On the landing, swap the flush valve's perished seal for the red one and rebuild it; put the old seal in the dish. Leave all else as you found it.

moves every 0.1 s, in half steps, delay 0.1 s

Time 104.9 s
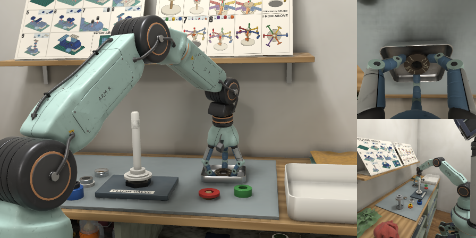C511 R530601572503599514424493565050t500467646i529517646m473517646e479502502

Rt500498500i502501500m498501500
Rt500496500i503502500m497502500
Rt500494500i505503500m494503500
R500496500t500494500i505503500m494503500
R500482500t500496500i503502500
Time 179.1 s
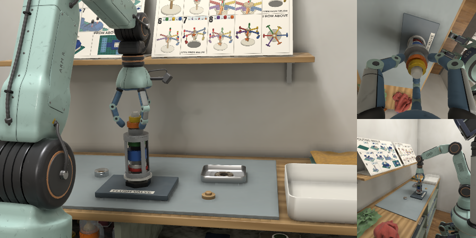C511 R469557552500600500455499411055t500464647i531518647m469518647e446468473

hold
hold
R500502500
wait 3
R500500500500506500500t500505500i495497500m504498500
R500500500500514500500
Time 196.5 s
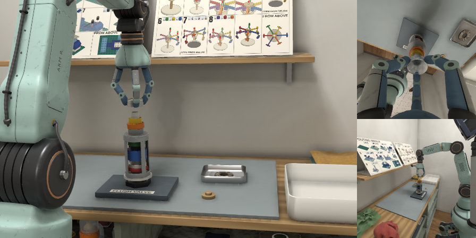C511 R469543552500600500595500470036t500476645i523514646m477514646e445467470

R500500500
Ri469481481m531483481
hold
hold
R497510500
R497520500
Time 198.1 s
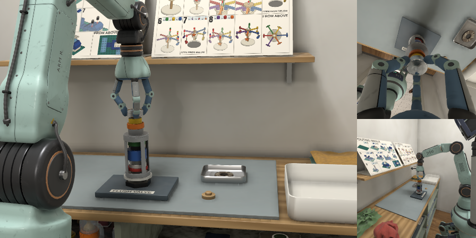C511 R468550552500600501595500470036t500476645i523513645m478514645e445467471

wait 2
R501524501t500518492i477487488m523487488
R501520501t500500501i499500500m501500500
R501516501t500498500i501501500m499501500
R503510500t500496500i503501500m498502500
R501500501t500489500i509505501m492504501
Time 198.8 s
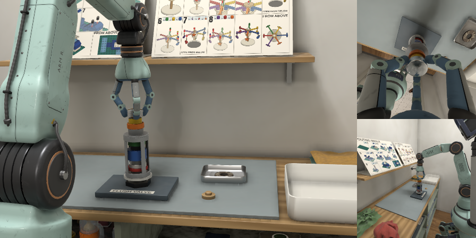C511 R468551552500600500595500470040t500473645i525515645m476515645e445467471

R500490500t500474501i522513501m478512501
R500476500t500465501i528516501m470516501
R501462499t500475500m477513500
R500448497t500488500m488507500
R498442490m496502500
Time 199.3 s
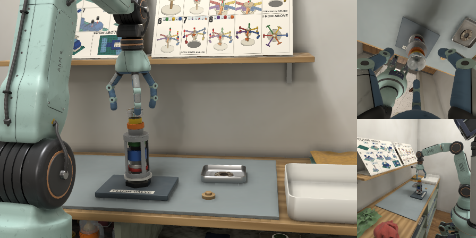C511 R469545552500600500595500470106t500438646i552530647m448530647e445467470

R492450461
R487466428
R481480405
R479490398
R480492400
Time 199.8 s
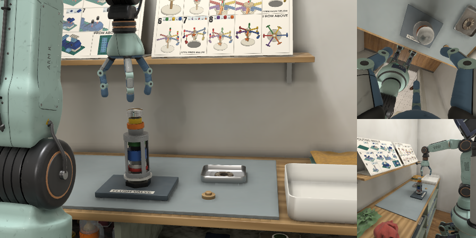C511 R465535535500600500595500470110t500437647i555531646m445531647e440462455

R481494407
R487496428
R492496452
R496498478
hold
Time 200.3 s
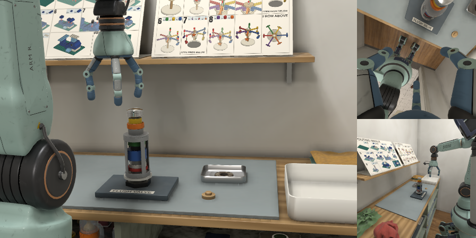C511 R462534515500600500595500470110t500437647i555531646m445531647e433461435

hold
hold
hold
hold
hold
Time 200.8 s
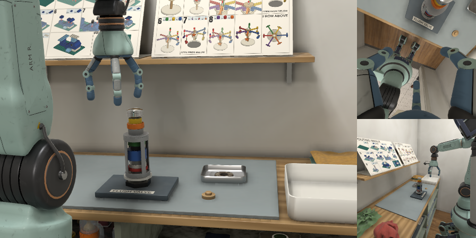C511 R462534515500600500595500470110t500437647i555531646m445531647e433461434

hold
hold
hold
hold
hold
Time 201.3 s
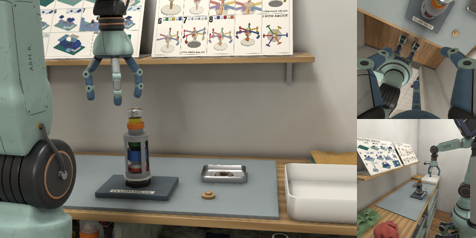C511 R462534515500600500595500470110t500437647i555531646m445531647e433461434

done
